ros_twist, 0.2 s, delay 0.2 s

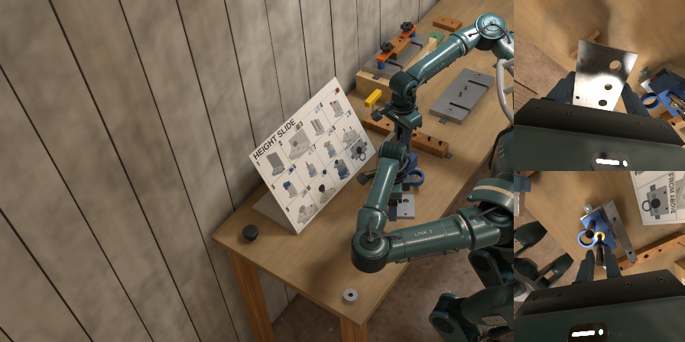R 433 -2 192, 0 -1 -100, 96 -30 0, 19. L 352 188 129, 0 0 -100, 53 -85 0, 81. Base. Camera -235 1193 1531, 52 -46 -72, -77 -62 -15

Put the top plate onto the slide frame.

right_twist: {linear: {x: -0.011, y: -0.072, z: 0.119}, angular: {x: 0.04, y: -0.02, z: 0.38}}
right_gripper: {position: 0.030}
left_twist: {linear: {x: -0.004, y: -0.051, z: 0.059}, angular: {x: 0.01, y: 0.01, z: -0.71}}
left_gripper: {position: 0.071}
cmd_vel: {linear: {x: 0.000, y: 0.000}, angular: {z: 0.00}}
